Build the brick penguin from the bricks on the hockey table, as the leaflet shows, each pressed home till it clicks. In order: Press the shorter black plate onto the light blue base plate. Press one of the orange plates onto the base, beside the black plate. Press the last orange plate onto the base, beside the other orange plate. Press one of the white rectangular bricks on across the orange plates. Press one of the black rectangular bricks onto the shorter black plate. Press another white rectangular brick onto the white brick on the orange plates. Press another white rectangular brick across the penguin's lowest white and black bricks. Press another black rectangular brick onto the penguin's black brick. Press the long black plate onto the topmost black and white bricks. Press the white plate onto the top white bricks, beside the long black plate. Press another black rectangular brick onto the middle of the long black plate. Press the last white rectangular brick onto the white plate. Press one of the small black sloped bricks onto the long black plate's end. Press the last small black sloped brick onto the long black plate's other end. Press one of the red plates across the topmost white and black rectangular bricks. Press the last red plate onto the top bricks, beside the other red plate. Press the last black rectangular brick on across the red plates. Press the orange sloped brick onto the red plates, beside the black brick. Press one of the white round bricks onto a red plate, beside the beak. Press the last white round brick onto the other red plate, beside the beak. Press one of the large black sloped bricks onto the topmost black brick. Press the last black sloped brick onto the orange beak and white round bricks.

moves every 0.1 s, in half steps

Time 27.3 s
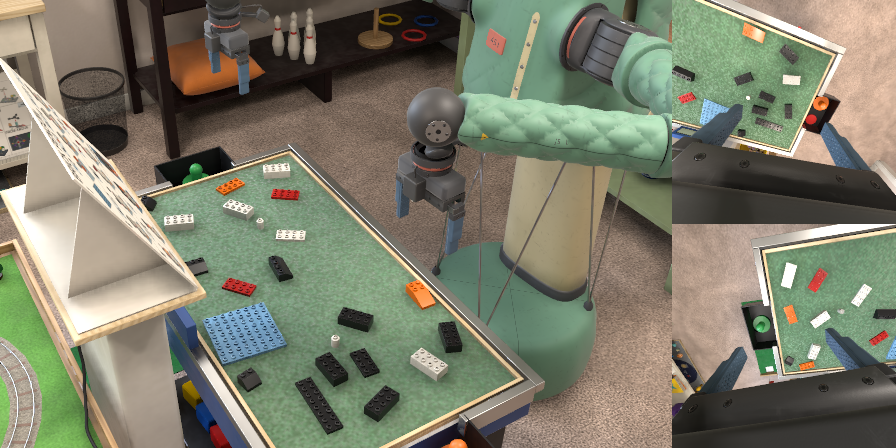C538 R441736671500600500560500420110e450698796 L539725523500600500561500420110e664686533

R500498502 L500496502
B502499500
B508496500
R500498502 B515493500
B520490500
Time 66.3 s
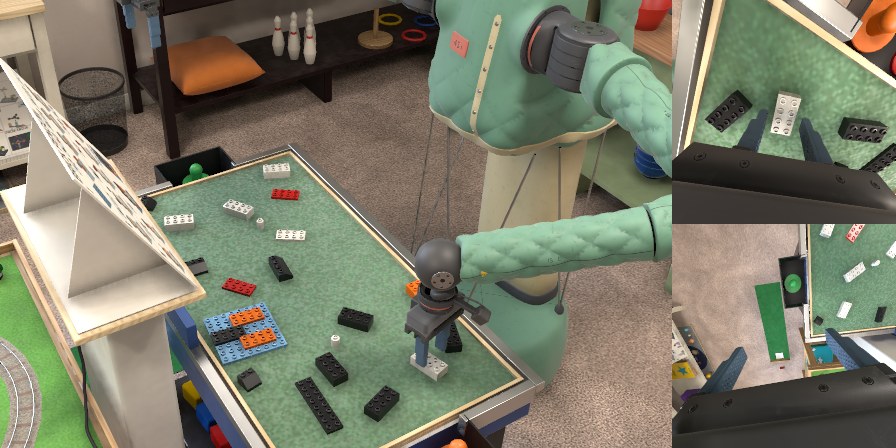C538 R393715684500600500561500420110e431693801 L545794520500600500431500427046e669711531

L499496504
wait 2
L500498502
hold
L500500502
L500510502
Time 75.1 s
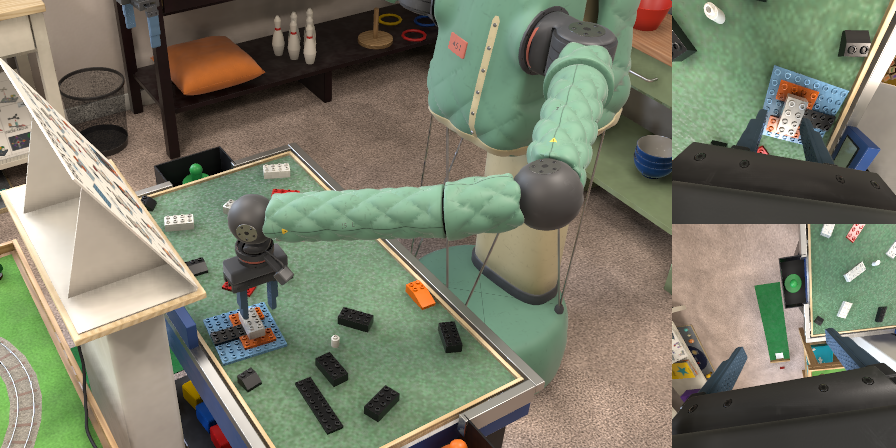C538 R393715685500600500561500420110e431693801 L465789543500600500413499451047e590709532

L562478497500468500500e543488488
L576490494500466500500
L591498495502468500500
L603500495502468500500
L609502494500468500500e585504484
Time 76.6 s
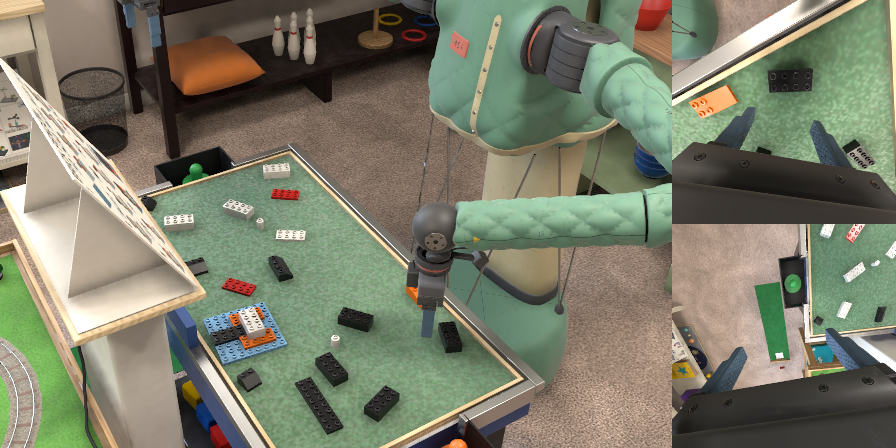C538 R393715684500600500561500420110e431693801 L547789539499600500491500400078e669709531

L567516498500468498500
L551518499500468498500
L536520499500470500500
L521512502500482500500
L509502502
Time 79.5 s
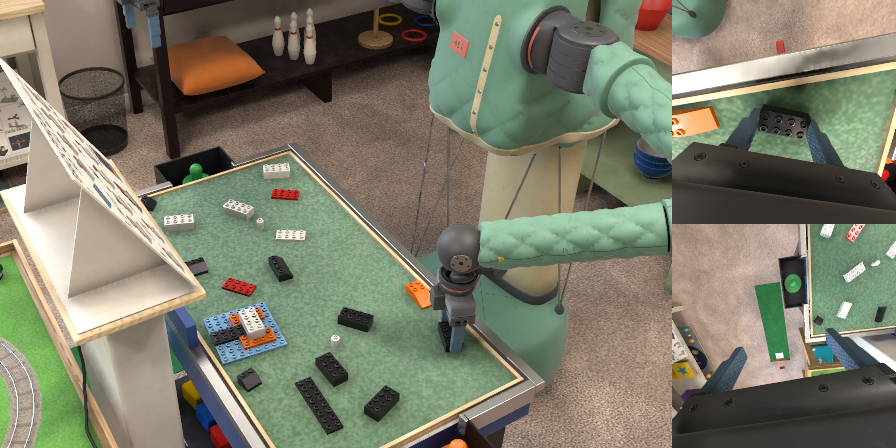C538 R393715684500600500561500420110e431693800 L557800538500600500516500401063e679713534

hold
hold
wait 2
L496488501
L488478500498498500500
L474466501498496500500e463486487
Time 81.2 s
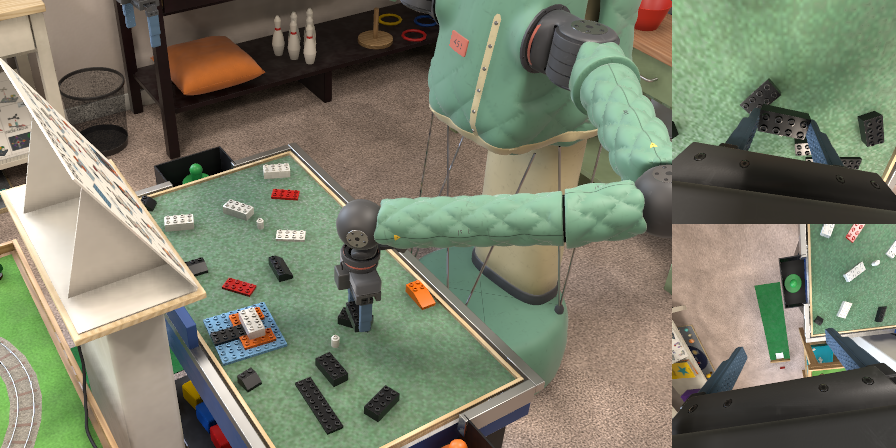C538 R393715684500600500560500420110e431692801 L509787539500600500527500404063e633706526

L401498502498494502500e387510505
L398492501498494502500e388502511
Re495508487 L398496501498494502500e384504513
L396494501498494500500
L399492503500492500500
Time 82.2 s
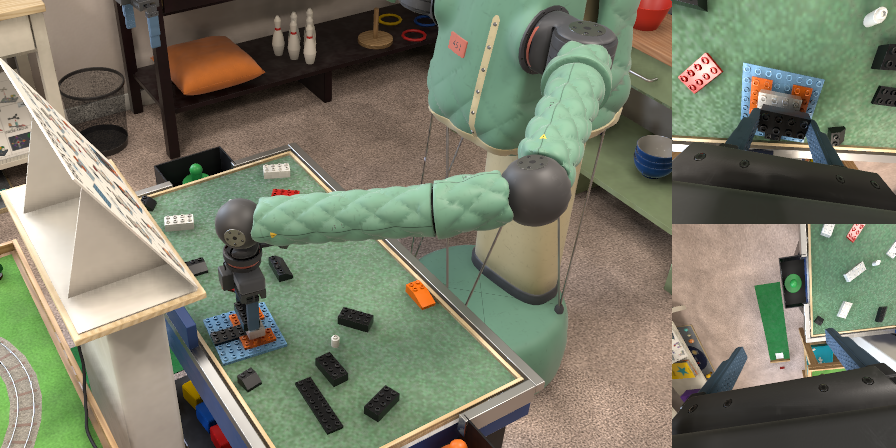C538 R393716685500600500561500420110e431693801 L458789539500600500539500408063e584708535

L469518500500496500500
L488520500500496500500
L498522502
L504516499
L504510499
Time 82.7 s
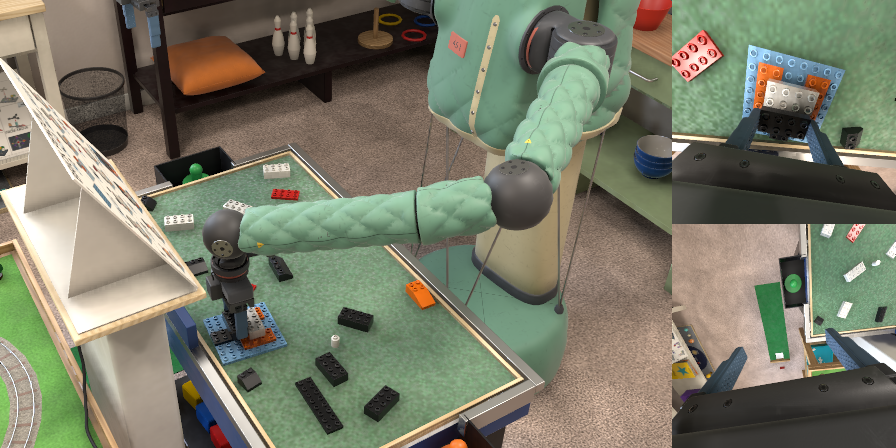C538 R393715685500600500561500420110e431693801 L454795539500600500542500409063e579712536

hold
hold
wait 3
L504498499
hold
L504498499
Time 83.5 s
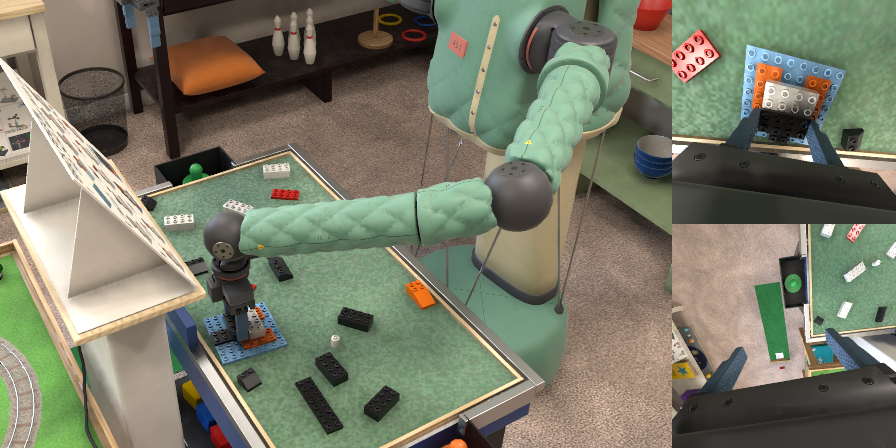C538 R393715685500600500561500420110e431693801 L454795539500600500542500409063e579713536

hold
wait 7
L502500500
L502502500
L502506500
L504512499
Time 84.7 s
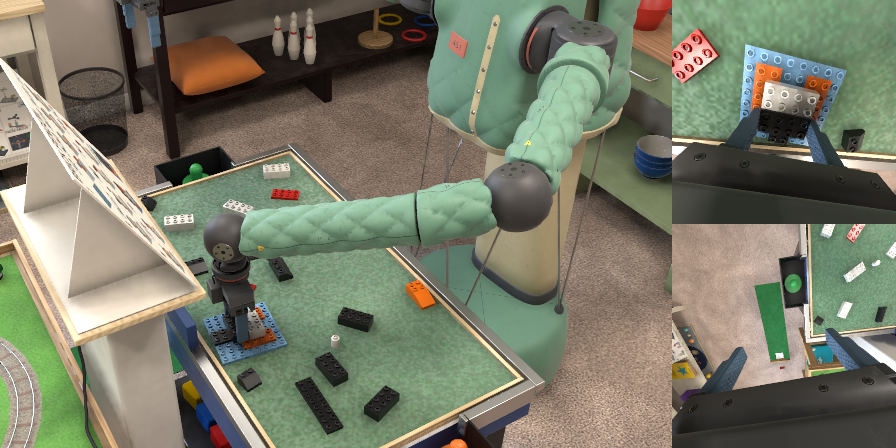C538 R393715685500600500561500420110e431693801 L454796539500600500542500409063e579713536

L504518499
L504522499
L504522499
hold
hold
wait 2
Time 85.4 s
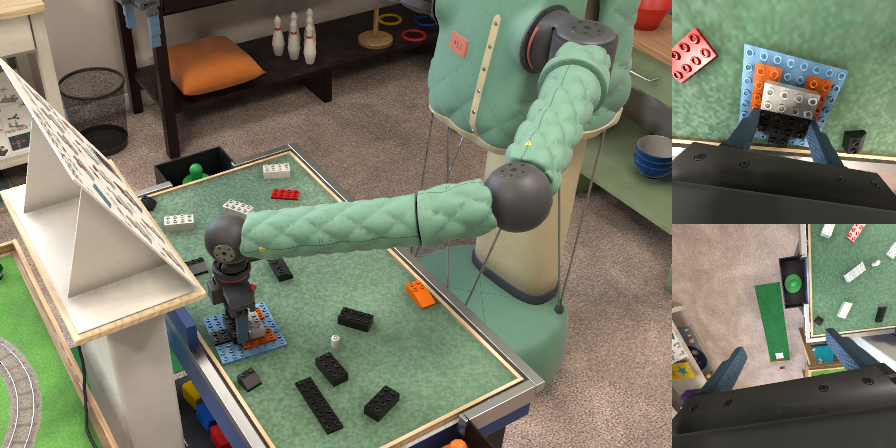C538 R393715685500600500561500420110e431693800 L454797539500600500542500409063e579714537

hold
L504508499
L504500499500500500510e485500505
Re496502491 L504498499e485500505
hold
hold
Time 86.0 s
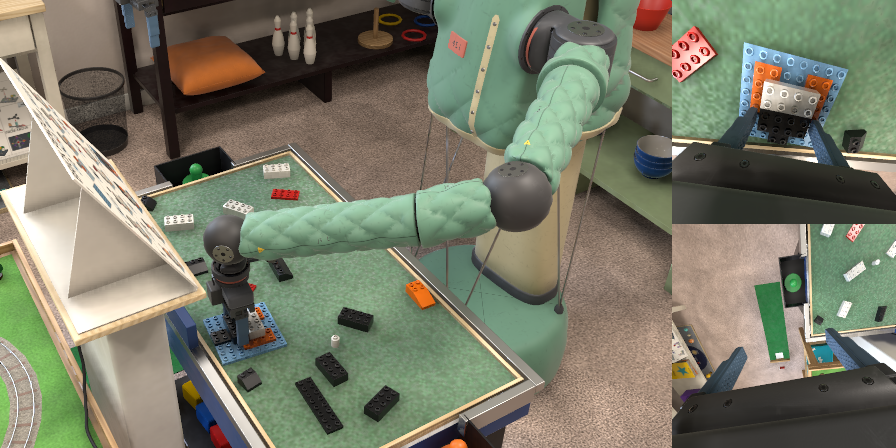C538 R392715684500600500560500420110e431693801 L454797539500600500542500409073e579713536

L505496503
L502488502
L502480502
L501468506500498500500
L500456512500496500505
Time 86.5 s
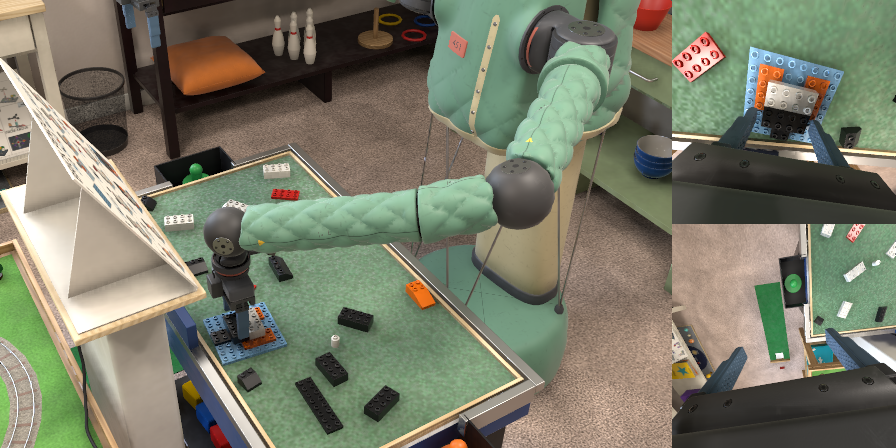C538 R393716684500600500561500420110e431693801 L454792540500600500543500409073e579711536

L501456526500490500500
L499464539500486500500
L498478553500486500500e474496511
L494490568500484500500e470498514
L495498580500484500500e462500517
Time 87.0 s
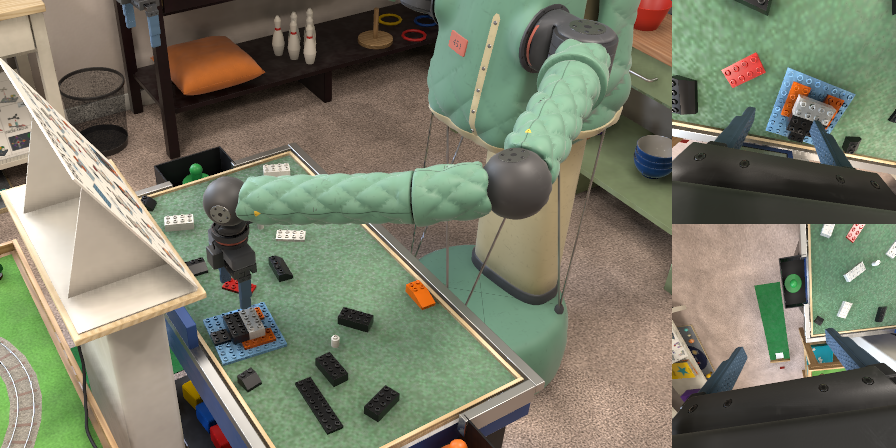C538 R393716685500600500560500420110e431693801 L453786554500600499554500416078e578707537

Re495504485 L494500591500484500500
L491496595502486500500
L494498597502486500500
L496504600500484500500
L492500599500484502500
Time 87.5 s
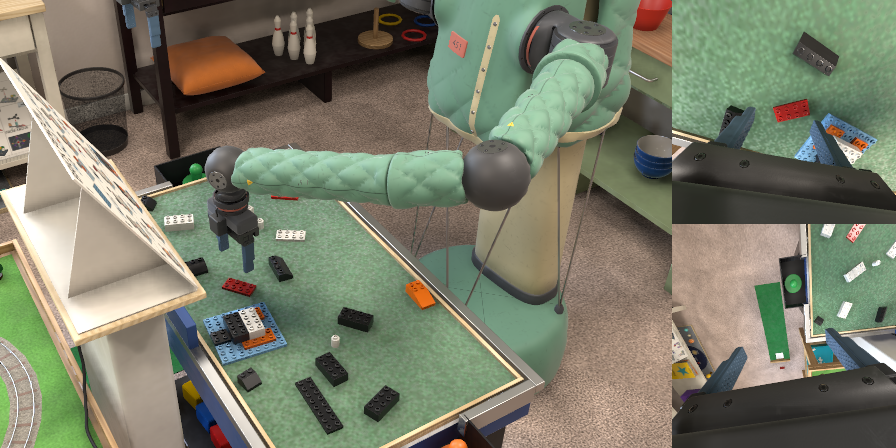C538 R393716685500600500561500420110e431693801 L451787578500600499565499424078e569706541

L492500597500484500500
L494500597502484500500e447508530
L494500599502486500500e447502532
L494500599500486500500
L492500597500484500500
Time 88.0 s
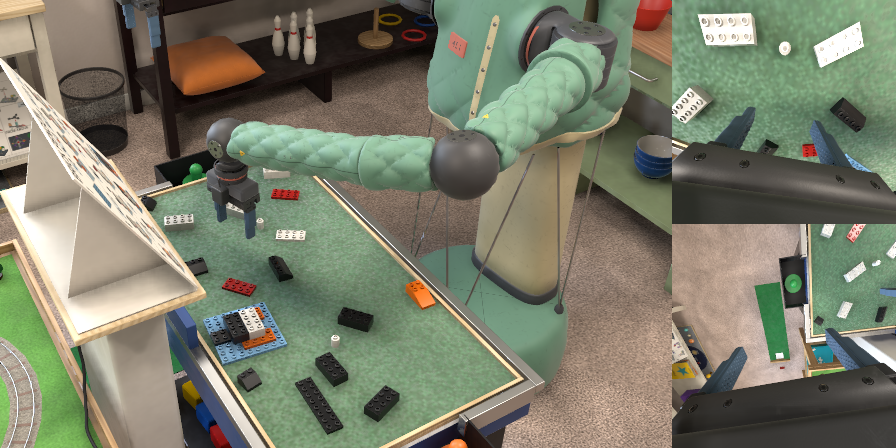C538 R393715685500600500561500420110e431693801 L447788608500600499576499435078e558705548

L492500599500484502500
L495506593500484502500e446512538
L496510586500484500500e446514540
L495512572502486500500e454514537
L497516560502486500500e461522532
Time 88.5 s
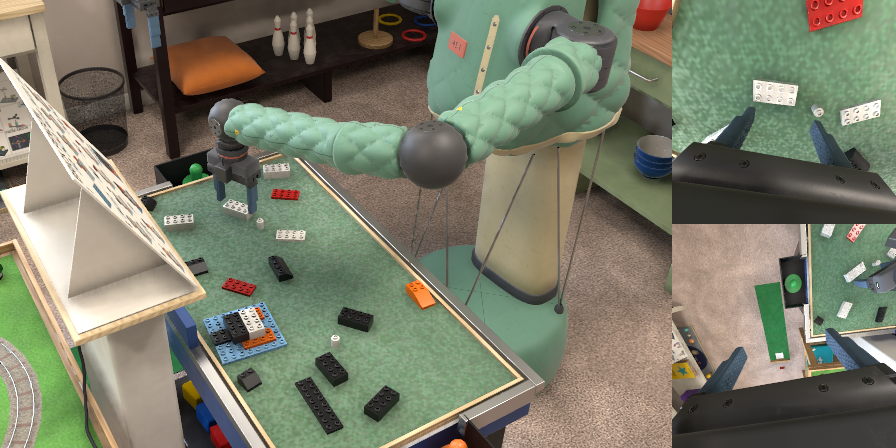C538 R393716685500600500561500420110e431693801 L445791631500600500585500448078e545706557

L496516545500484502500e468524526
L498518535500486502500e475520521
L503514518500492500500
hold
hold
hold
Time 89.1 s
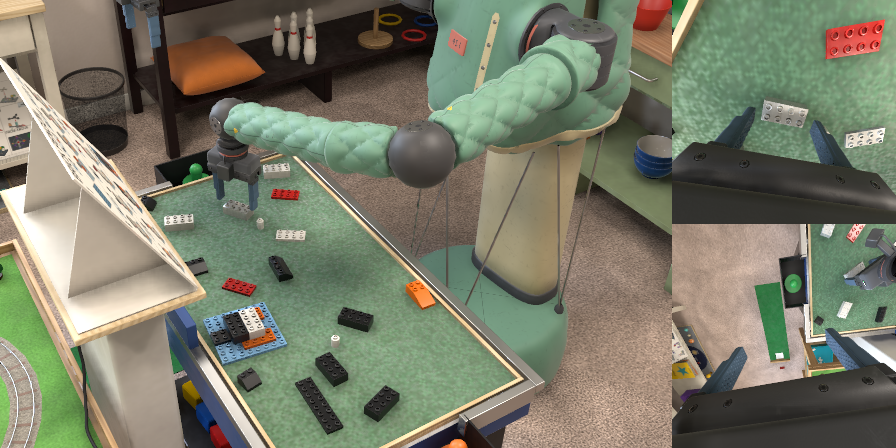C538 R393716685500600500561500420110e431692801 L445794637500600500589500455078e541708560

L502510500500498500500
L500522500
L500524500
L502520500
L504512499
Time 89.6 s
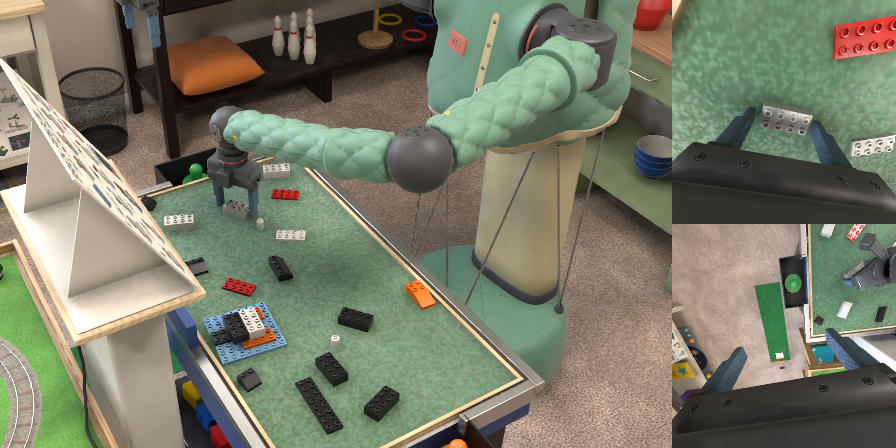C538 R393716685500600500560500420110e431692801 L444799637500600500590500455078e540712561

hold
hold
L502496500500500500460
L502496500500500500460
L502498500500500500460
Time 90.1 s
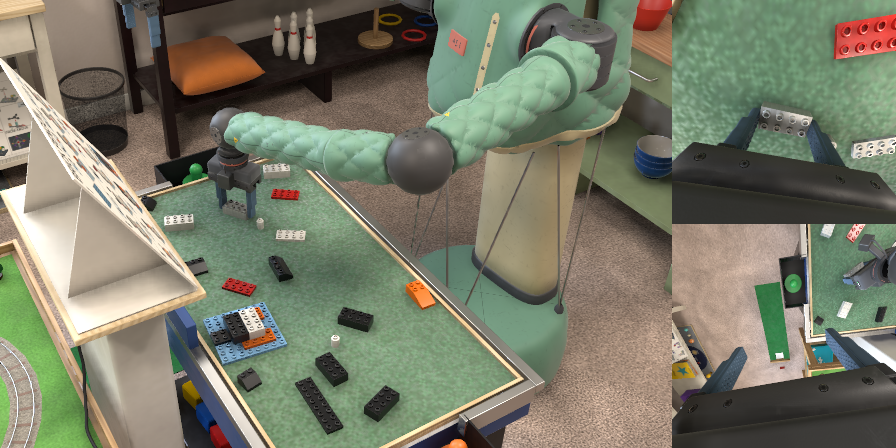C538 R393715685500600500561500420110e431692801 L444800637500600499590500455063e540712561

L502498500500500502490
L502498500500500502490
L502498500500500500490
hold
hold
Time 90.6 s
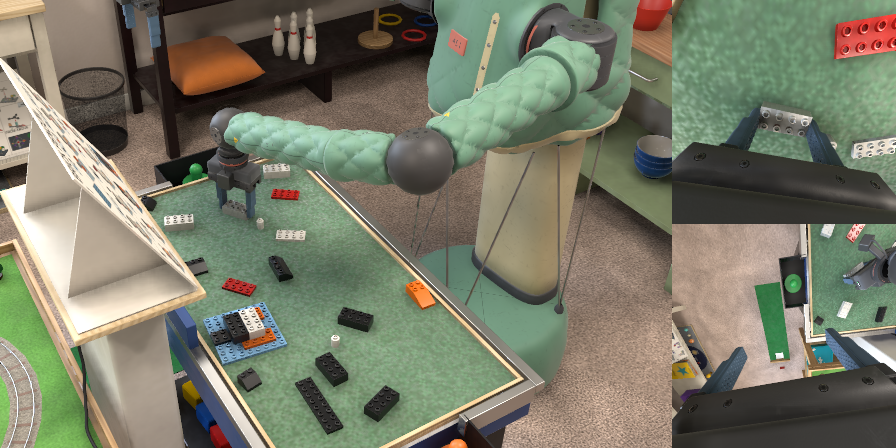C538 R393716685500600500561500420110e431692801 L444800637500600500590500455063e540712561

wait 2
L505490495
L506478487500504500500
L509460472500510500500
Re495504487 L512446457500516500500e521478482
L513442441500516500500e530472476
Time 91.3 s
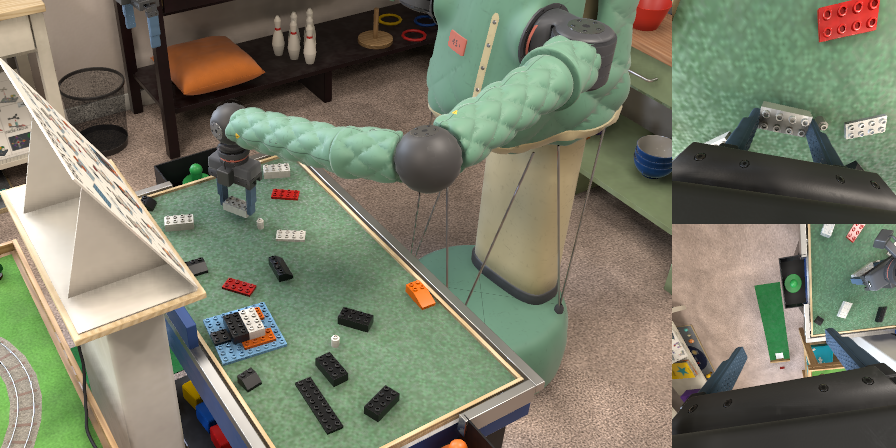C538 R393716684500600500561500420110e431692801 L446793631500600499586500449063e545708557

L517446430500516500500
L520460413500518500500
L523474402500518500500
L524486398500516500500e549504467
L525492396500516500500e549504469
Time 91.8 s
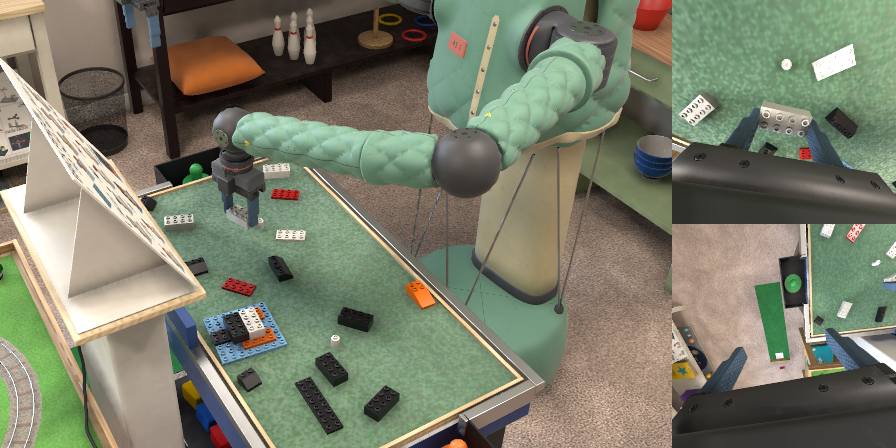C538 R393715684500600500561500420110e431692801 L450784610500600500578500437063e560704546

L523494396500516500500e544504474
L523494394500518500500
L525492396500518500500
L525494396498516500500e537508481
L525494392498516500500e534506484
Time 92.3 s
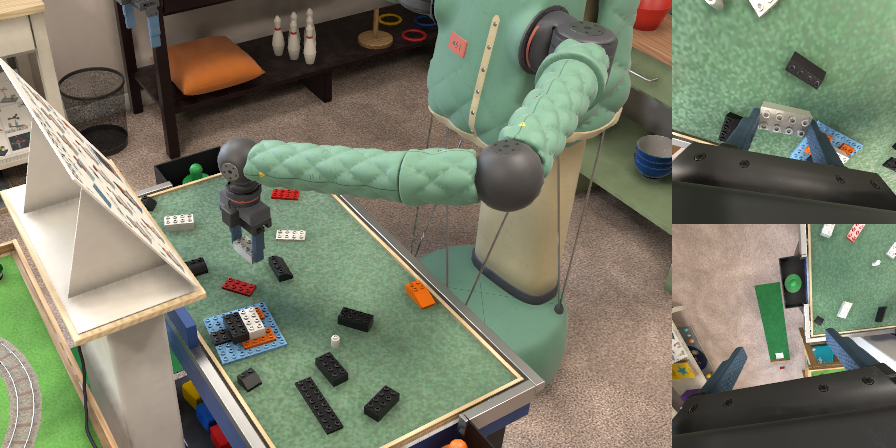C538 R393715685500600500561500420110e431692801 L457783578500600500565500424063e576704538

L525492394500518500500e536510483
Re494508487 L525494402500518500500e528512489
L522498409498516500500e521510492
L518508421498516500500
L513510439500516500500
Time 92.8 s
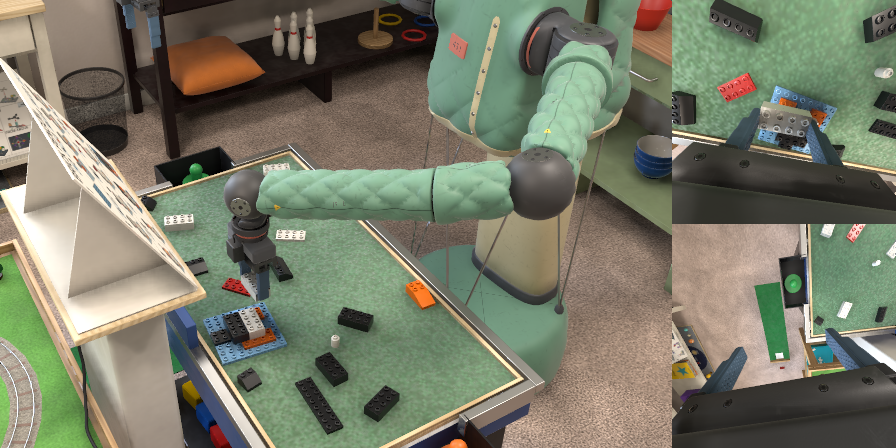C538 R393716685500600500561500420110e431694801 L462783552500600500552500415063e587705534

L514516455500516500500
L512518465500514500500
L507520480500510500500
L503520493
L502516498
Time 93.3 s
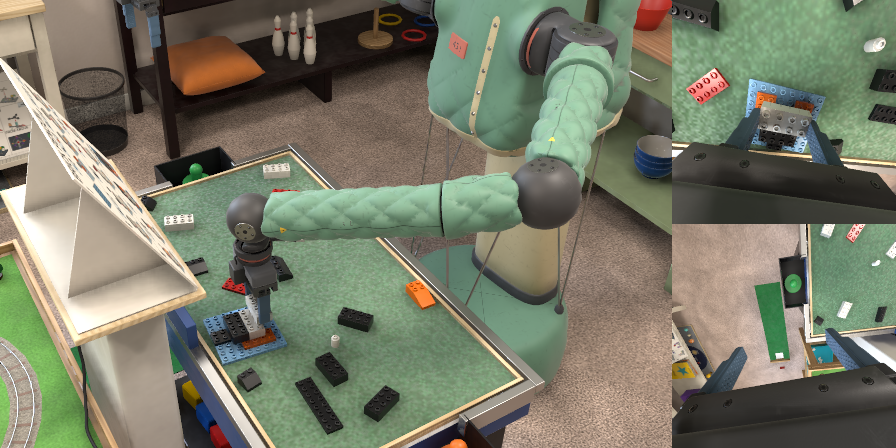C538 R393715685500600500561500420110e431694801 L464789544500600500542500409063e589709533

L502510500
hold
hold
hold
L502500500
L502504500e483504505
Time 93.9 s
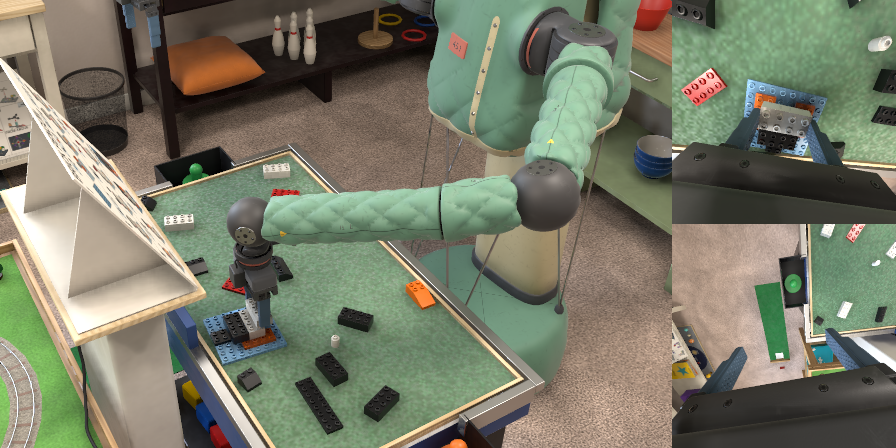C538 R393715685500600500561500420110e431694801 L464791544500600500543500410063e589710533

L502508500
L504512501
L504518501
L504518501
L504520501
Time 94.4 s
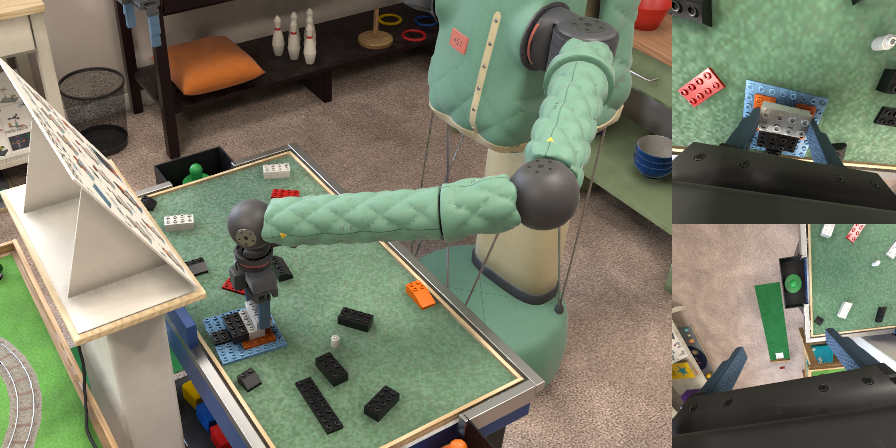C538 R393715685500600500561500420110e431692801 L464792544499600499543500410063e588710533

hold
hold
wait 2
L504510501
L504500501500500500510
hold
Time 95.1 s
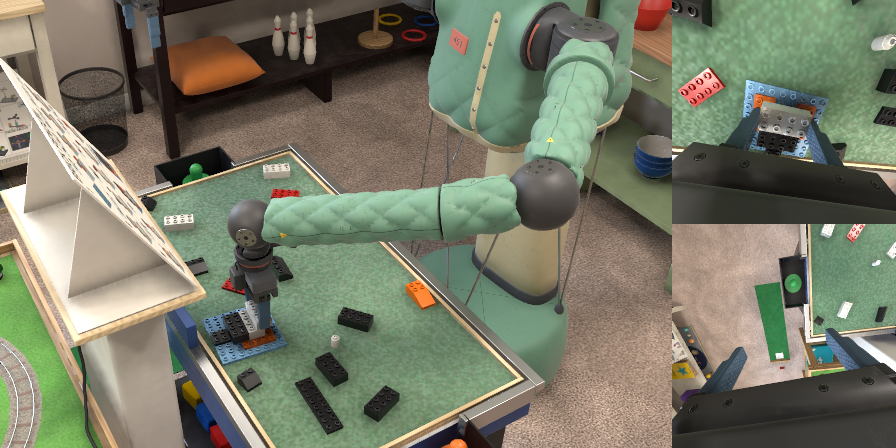C538 R392716684500600500561500420110e431692801 L464792544500600499543500410069e588710533

L502498502
hold
L504490501
L504488499
L502482500
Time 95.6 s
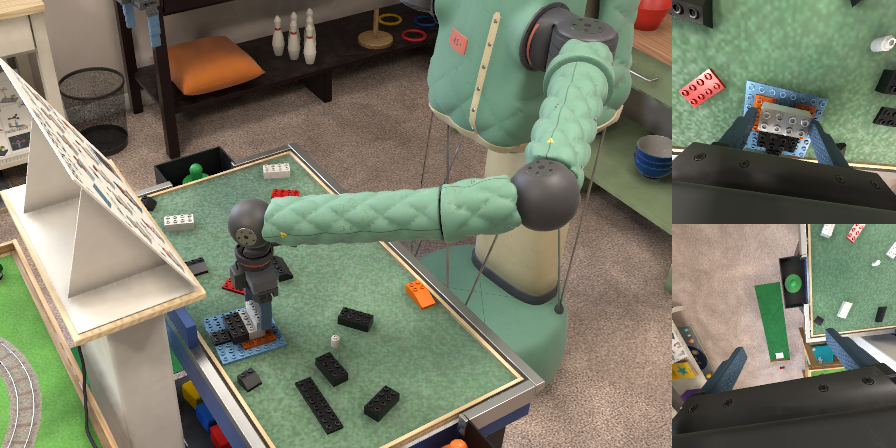C538 R393715685500600500560500420110e431692801 L464791544500600499543500410073e589709533

L502474502
L503468504502498500505
L503470514502492500500
L503474528500486500500
L502484544500480500500e475492509
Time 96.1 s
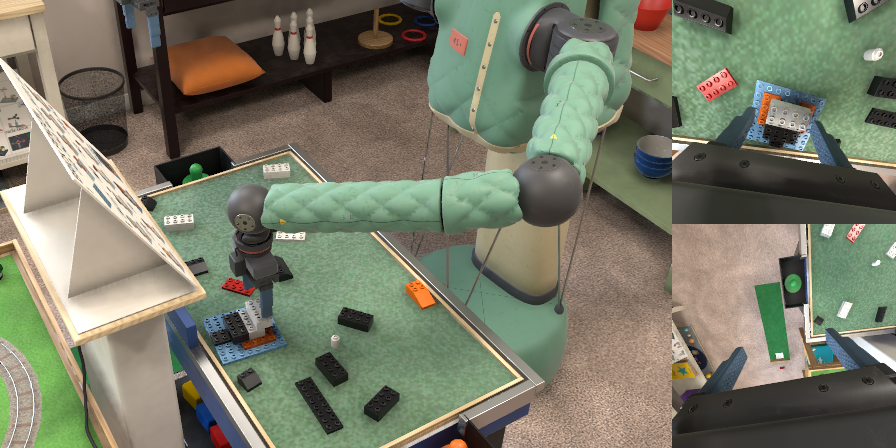C538 R393715685500600500561500420110e431692801 L464785547500600500548500412078e589707533

L502494557500476500500
L501498573500476500500
L502498587500476500500
L504498597500476500500
L504498601500476500500e458502516
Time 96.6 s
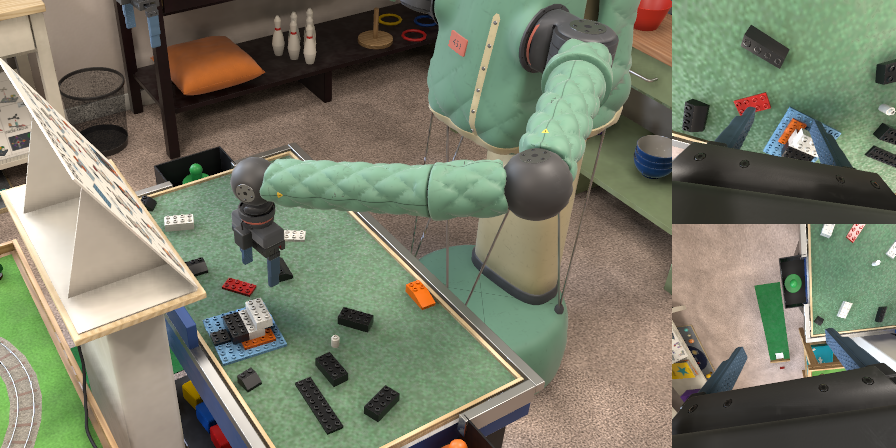C538 R393715685500600500561500420110e431693801 L464784568500600499566500425078e585705534

L503500605502476500500e453500519
L501498604502476500500
L502498608500476500500
L503496605500476502500
L503498605500476502500e444508527
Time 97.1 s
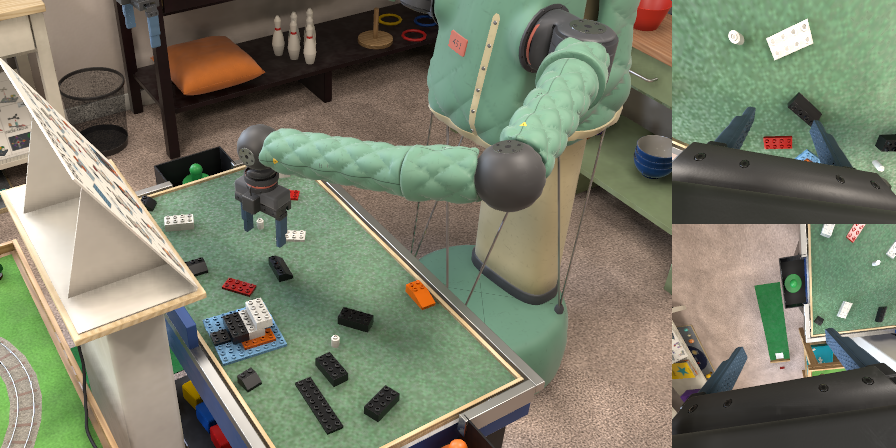C538 R393716685500600500561500420110e431693801 L464784597500600499582500443078e574704539

L503498603502476500500e442504529
L504498607502476500500e441506531
L504500607500476500500e436512536
L503498605500476500500e436510538
L504498607502476500500e436508540
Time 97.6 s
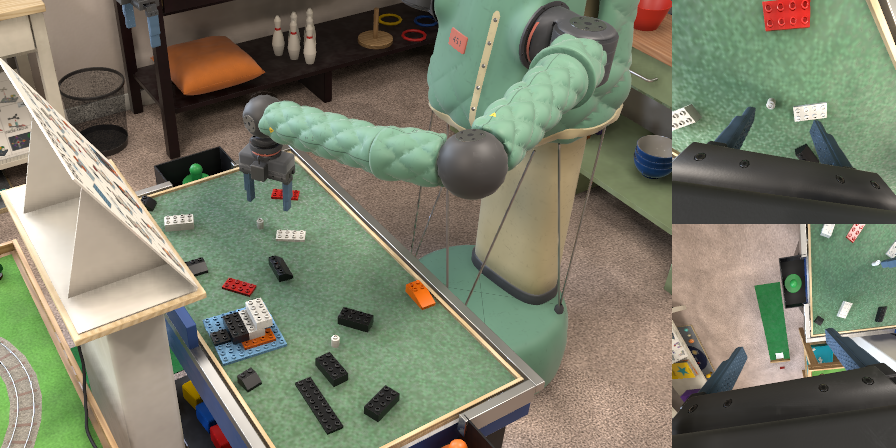C538 R393715685500600500561500420110e431692801 L464785626500600499593500463078e559703547

L503498605502476500500e435510545
L501496606500476502500
L503500605500476502500
L503502603500476500500
L502508599500476500500e437516554
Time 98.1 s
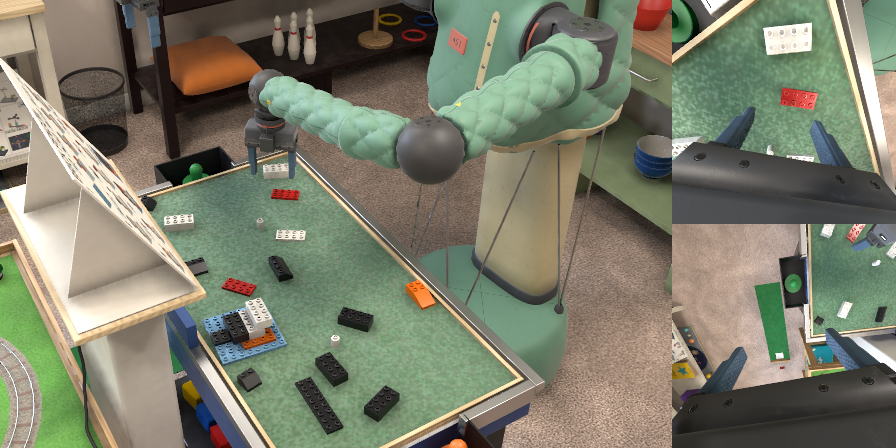C538 R393715685500600500561500420110e431692801 L464785652500600500599500483078e542705560

L502514589500476500500e444516551
L502520579502476500500e450524548
Re496506491 L502522565502476502500e459526542
L503524548500476502500
L505528536500478500500
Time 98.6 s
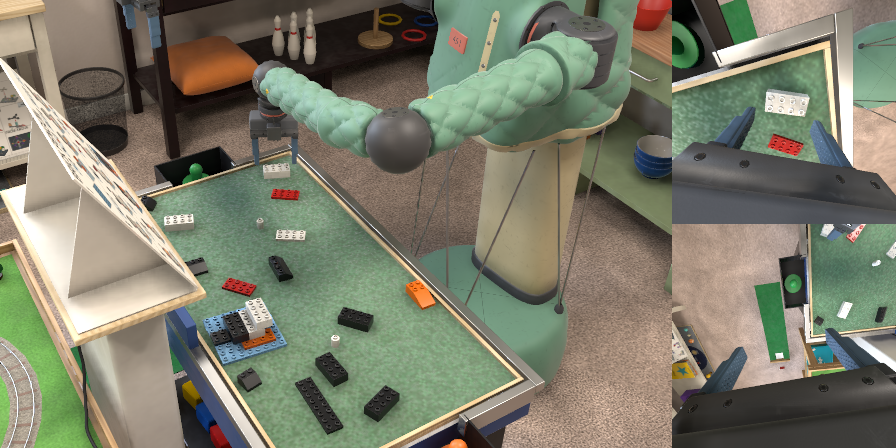C538 R393716685500600500561500420110e431692801 L464791674500600500600500507078e530709571

L501514518500486500500
L503504506
hold
hold
Re495514487 L502510498
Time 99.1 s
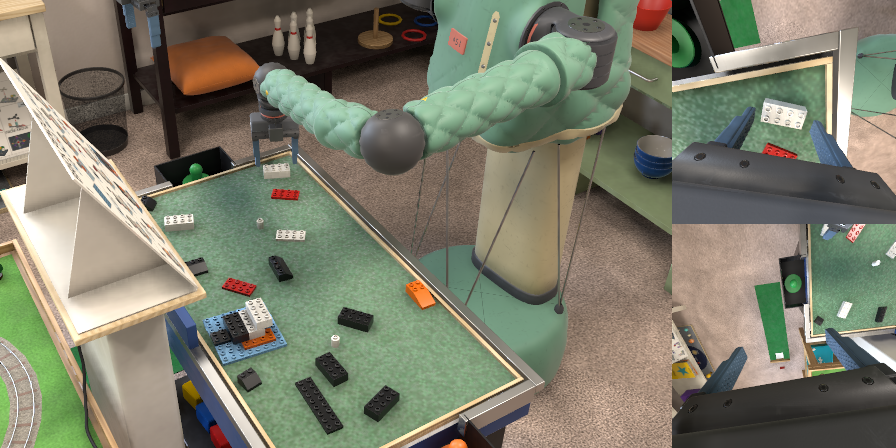C538 R393715685500600500561500420110e431692801 L464794677500600500599500515078e529710573

L501522496500498500500
L502526498
L502518500
L504512501
L502502500500500502500
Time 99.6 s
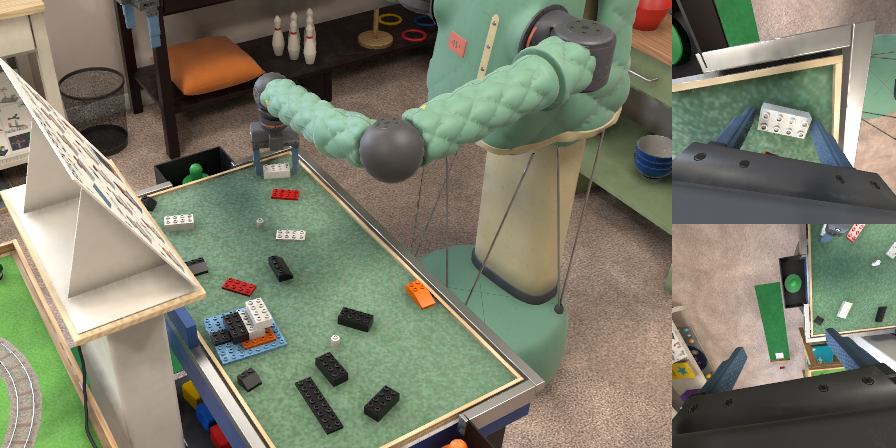C538 R393715685500600500561500420110e431693800 L464800677500600500599500516078e529715573

hold
L502496500500500500460
L502496500500500500460
L502496500500500500460
L504498499500500500460
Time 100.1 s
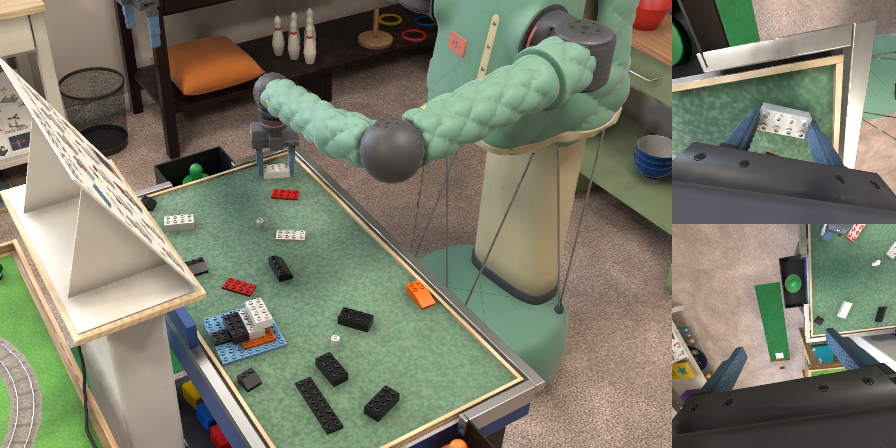C538 R393716685500600500561500420110e431693800 L464800677500600500599500516063e529715573

L502496500500500500490
L502496500500500500490
L502498502500500500490
hold
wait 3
L503490493500502500500
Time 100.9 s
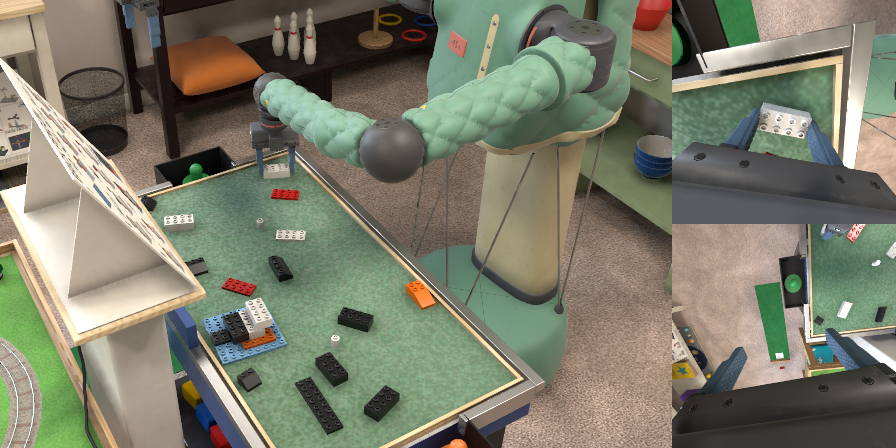C538 R393716685500600500561500420110e431693800 L464800677500600500599500516063e529715573

L501482484500506500500
L501476471500514502500
L501474459500520502500
L500474443500522500500e527488469
Re496502489 L499478431500524498500e532486466
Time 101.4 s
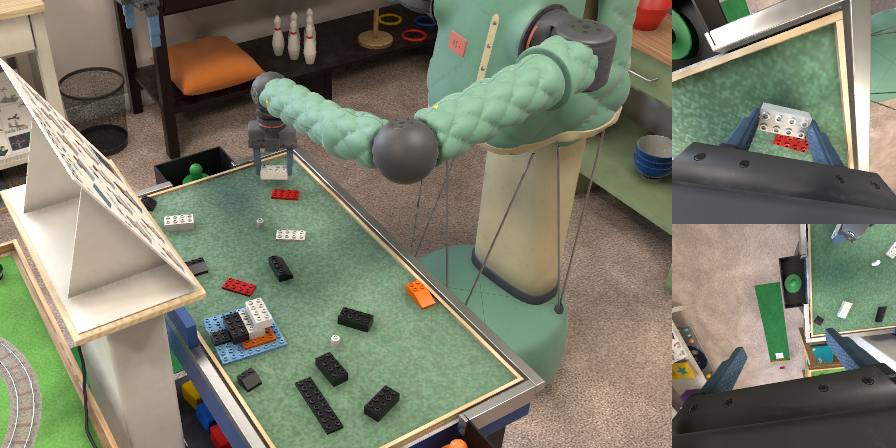C538 R393715684500600500561500420110e431693800 L464795668500600500600500502063e534711567

L498480415500524500500e541488460
L499484405500524500500
L498484401500522500500
L497486399500522500500
L497484395500524500500
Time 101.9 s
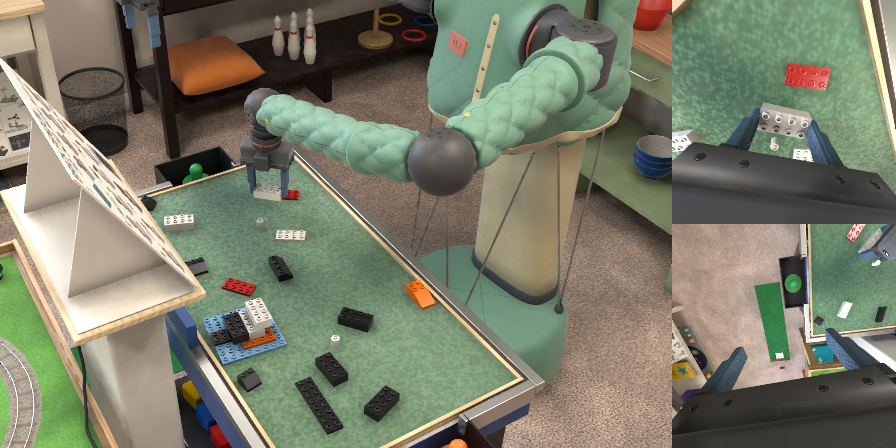C538 R393715685500600500561500420110e431693801 L462791642500600500598500480063e549708554

L497484395498524500500e548494465
L496484399498524500500e542494472
L495484397500524500500e540500474
L495486397500522500500e542504474
L497482395500522500500e540500476
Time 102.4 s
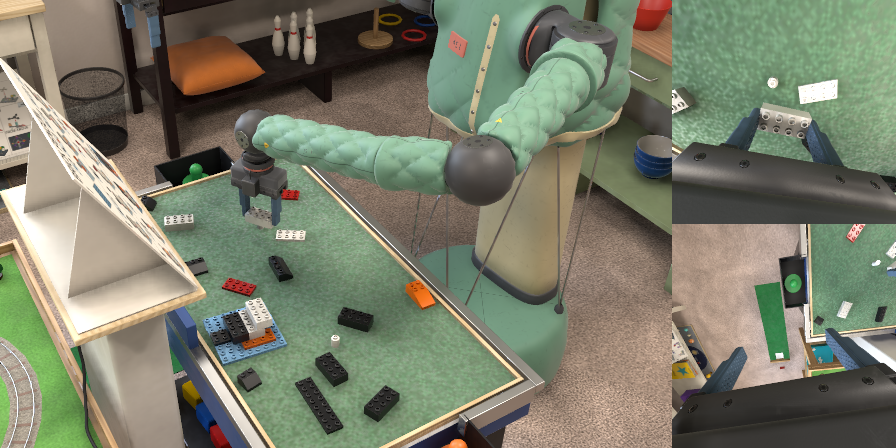C538 R393715685500600500561500420110e431693801 L460787613500600500591500458063e564705544

L497484399498524500500e533500482
L497484395498524500500e530502484
L497484395500524500500e530508484
L497484399500522500500e524508487
L497484397498522500500e521504490
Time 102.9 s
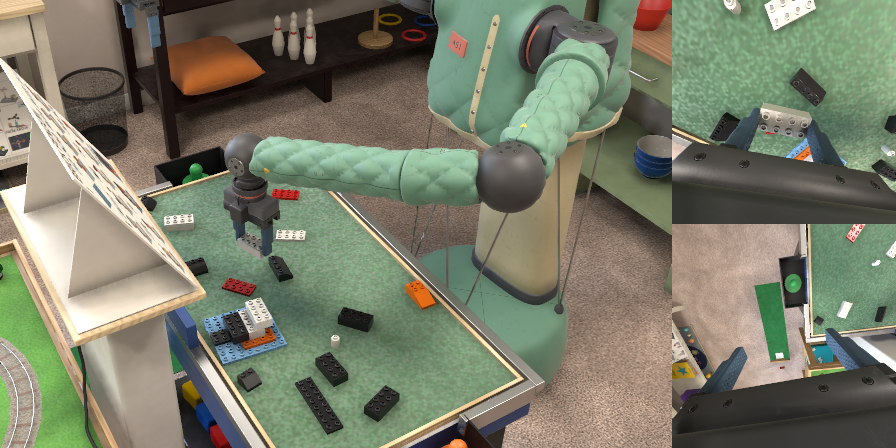C538 R393715684500600500561500420110e431693801 L459783582500600500577500437063e575704538

L497484395498524500500e513506494
L496484399500524500500e513510494
Re495504487 L495484397500524500500e507512495
L498490403498524500500e502508500
L500500411498524500500e498516500
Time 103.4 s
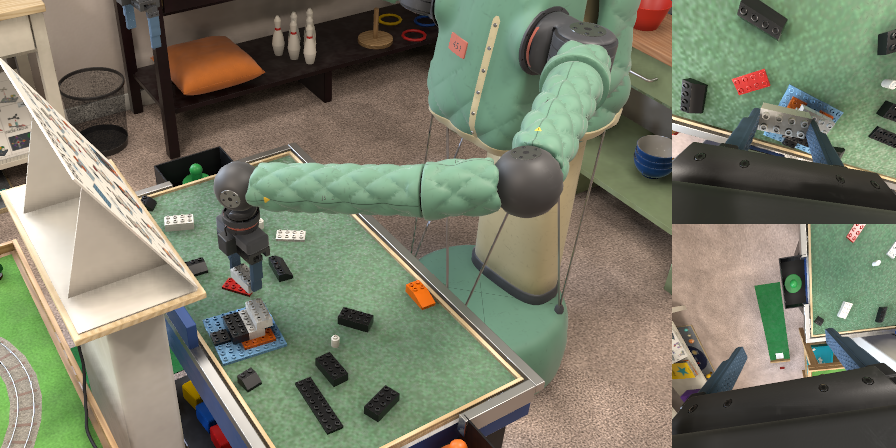C538 R393716685500600500561500420110e431694801 L458781555500600500561500421063e581705536

L496502423500522502500e490518502
L499514437500522502500e489518504
Re495506487 L502526455498522500500
L500524467498520500500
L503522481500514500500
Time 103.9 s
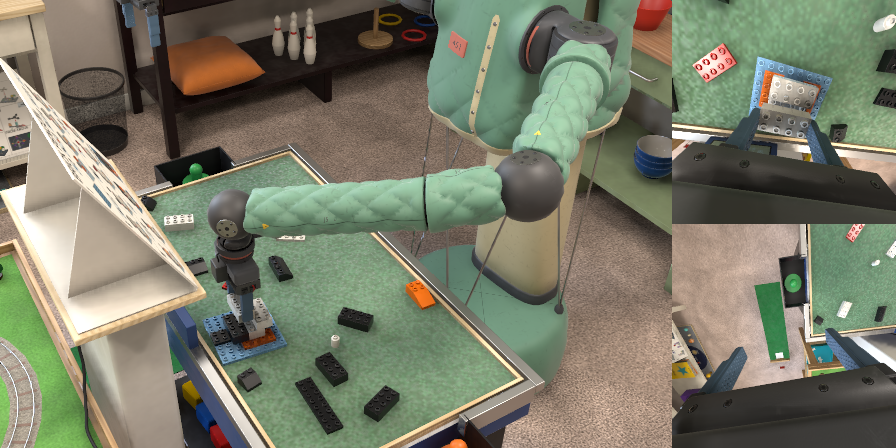C538 R393715685500600500561500420110e431692801 L457786541500600500544500410063e582706535

L507530495500506500500
L504518497
L504510499
hold
hold
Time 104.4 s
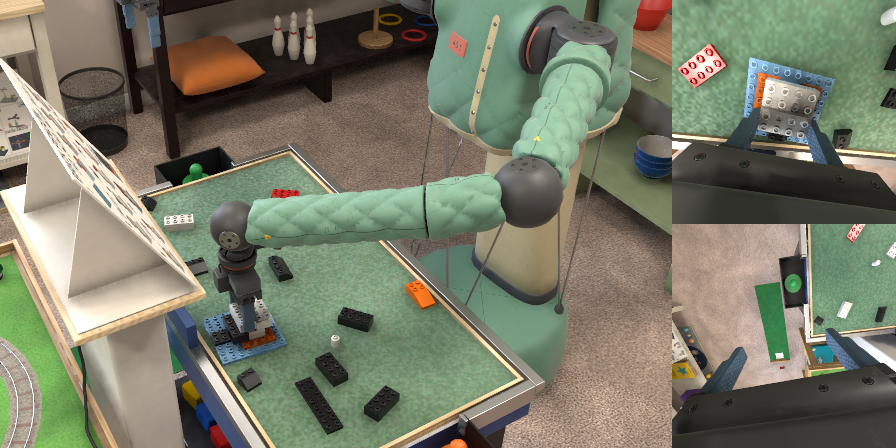C538 R393715685500600500561500420110e431693801 L457791541500600500543500410063e582710535

hold
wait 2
L504500501
L502504502
L502508500
L502512500
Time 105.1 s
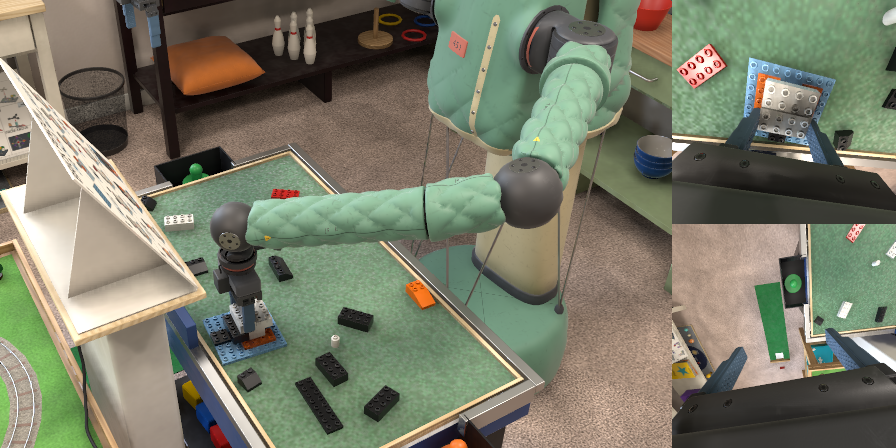C538 R393715685500600500561500420110e431693801 L457791541500600500543500410063e582710535

L504518499
L504524499
hold
hold
hold
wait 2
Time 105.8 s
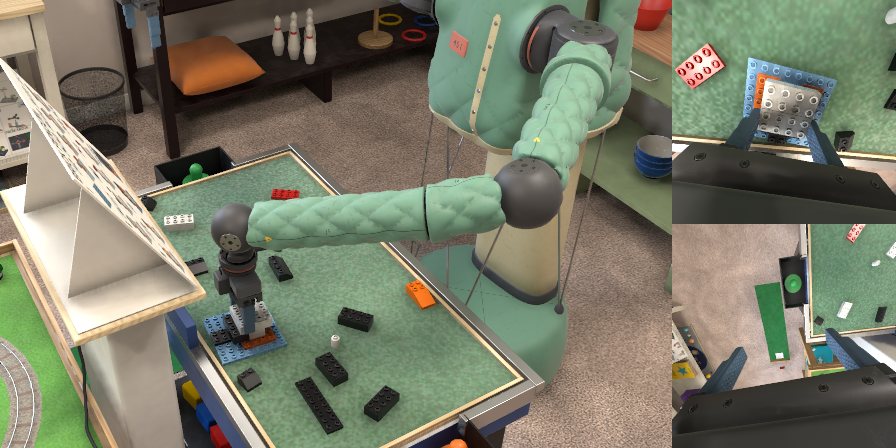C538 R393716685500600500561500420110e431693800 L457792541500600500543500410063e582711535

hold
hold
L502508500
L502500500500500500510
L502498500
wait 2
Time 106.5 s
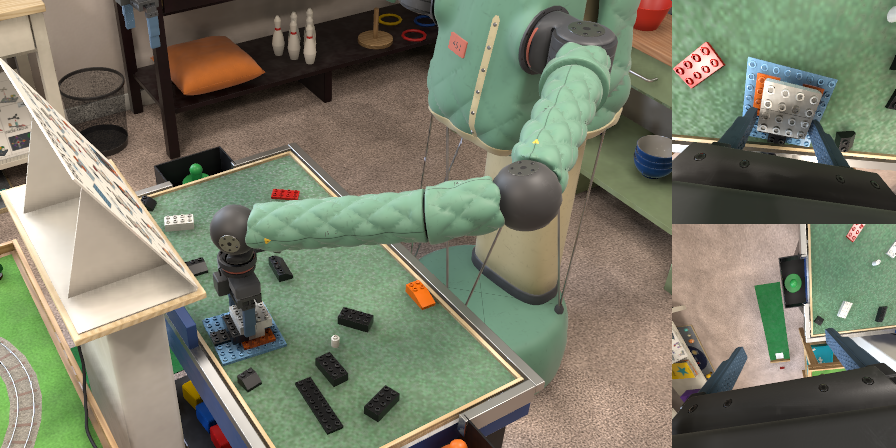C538 R392716684500600500560500420110e431693801 L457793541500600500543500410073e582711535

L504492501
L504486501
L504480499
L504468499
L506460499500500500505
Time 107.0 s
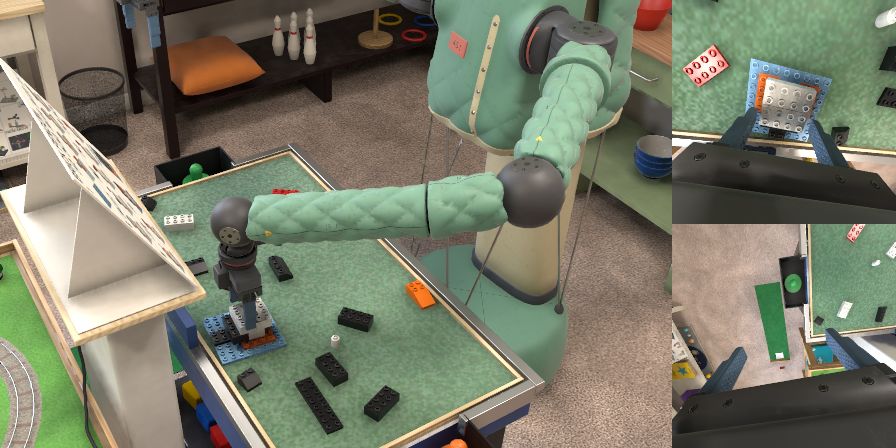C538 R393715685500600500561500420110e431693801 L457788541500600500543500410073e583709535

L515458493500498500500
L526464487500496500500
L537478481502496500500
L550494474502496500500e531498490
L563504468500494500500
